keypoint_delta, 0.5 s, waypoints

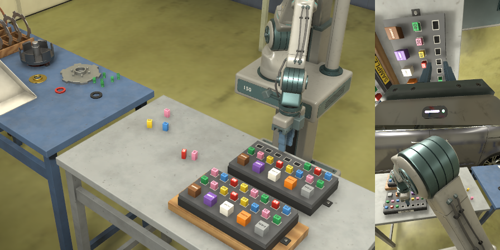R 301 1011 1368, 0 100 -1, 65 1 76, 29. Camera 1107, 0 57 82, 100 0 0

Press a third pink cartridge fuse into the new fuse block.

R346506624500499501500499501
